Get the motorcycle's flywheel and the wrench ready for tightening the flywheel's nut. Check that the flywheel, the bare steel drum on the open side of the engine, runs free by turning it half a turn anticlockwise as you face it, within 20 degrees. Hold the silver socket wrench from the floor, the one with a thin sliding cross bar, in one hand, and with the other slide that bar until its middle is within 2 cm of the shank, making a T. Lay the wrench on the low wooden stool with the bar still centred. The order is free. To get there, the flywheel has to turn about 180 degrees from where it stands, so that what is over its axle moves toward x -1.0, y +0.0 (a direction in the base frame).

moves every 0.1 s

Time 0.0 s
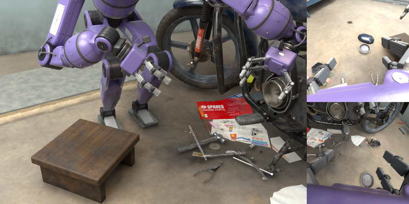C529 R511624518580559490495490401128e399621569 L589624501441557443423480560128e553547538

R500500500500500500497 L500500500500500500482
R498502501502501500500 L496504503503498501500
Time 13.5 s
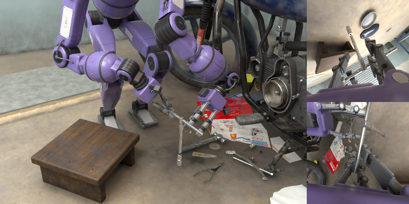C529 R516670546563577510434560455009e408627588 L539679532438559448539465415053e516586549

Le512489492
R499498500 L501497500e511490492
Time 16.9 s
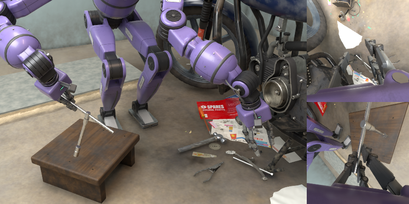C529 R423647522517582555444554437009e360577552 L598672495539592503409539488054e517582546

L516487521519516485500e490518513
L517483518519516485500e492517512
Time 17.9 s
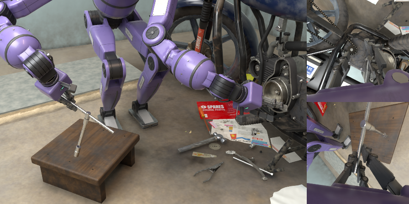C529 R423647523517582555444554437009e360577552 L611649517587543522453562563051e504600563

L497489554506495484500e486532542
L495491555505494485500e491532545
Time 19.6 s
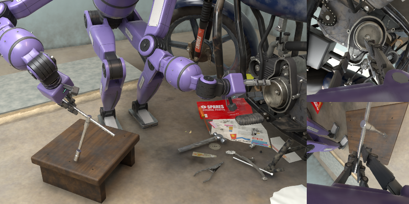C529 R423653524514585550445549432009e360578554 L606643549592514536464567565051e499620593

R501508510492497501500
R502507512492497501500
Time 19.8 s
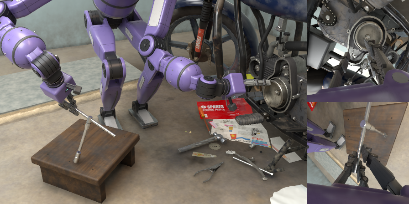C529 R423655527512588545446544428009e359578557 L606643549592514536464567565051e499620593

R502507514491496501500
R502506517490496501500
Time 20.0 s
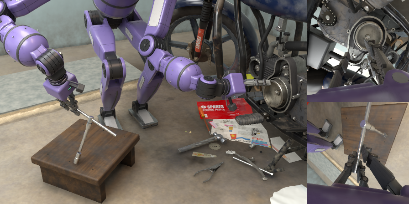C529 R423657530509591540448538424009e357577559 L606643549592514536464567565050e499620593

R503507520489495502500
R503510523487494503500
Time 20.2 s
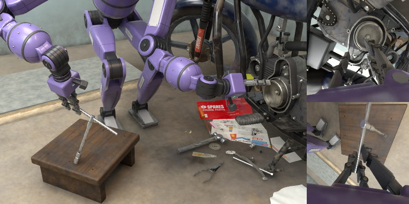C529 R424659534506595532450531419009e355576563 L606643549592514536464567565051e499620593

R502513526486494502500
R502515527486494502500
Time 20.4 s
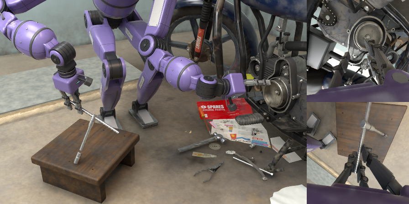C529 R424662540503598521453520414009e353576567 L606643549592514536464567565051e499620593

R501517526487495502500
R501519525488496501500
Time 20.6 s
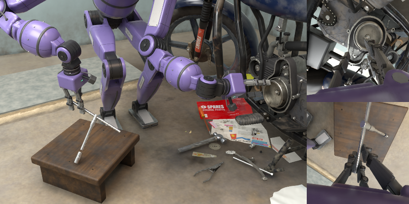C529 R425665545500599511456510411009e352577573 L606643549592514536464567565050e499620593

R500520524492497500500
R499522523495498499500
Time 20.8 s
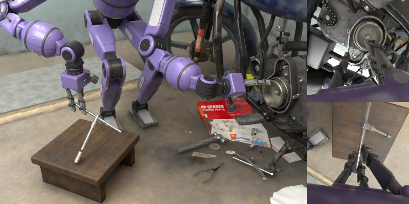C529 R425670551499600504458503409009e352579580 L606643549592514536464567565051e499620593

R498524521497499498500 L500500500
R497525521498500497500
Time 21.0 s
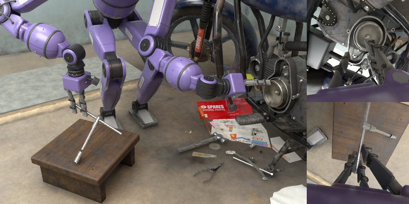C529 R424676556501600501459501409009e352581585 L606643549592514536464567565051e499620593

R496526518498500497500
R496527517
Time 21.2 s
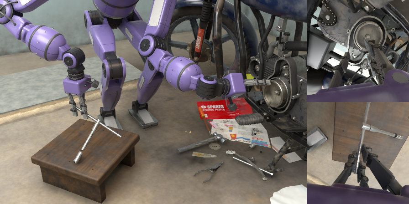C529 R423682560502600499460500409009e353582590 L606643549592514536464567565050e499620593

R497525514499500498500
R497524512
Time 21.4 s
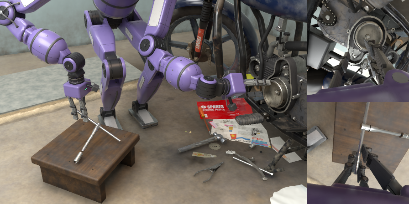C529 R423688563503600499460500409009e354584594 L606643549592514536464567565051e499620593

R497522509
R496521508
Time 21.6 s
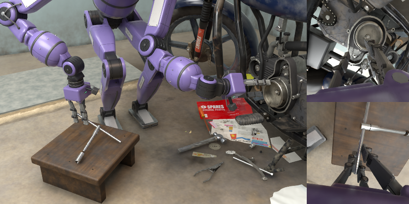C529 R422693565505600498459500409009e354586597 L606643549592514536464567565051e499619593

R497518505
R497515504
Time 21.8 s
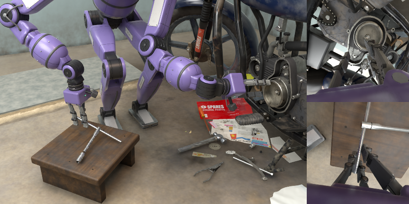C529 R421697566505600498459500409009e355587598 L606643549592514536464567565051e499620593

R497513503
R497511503
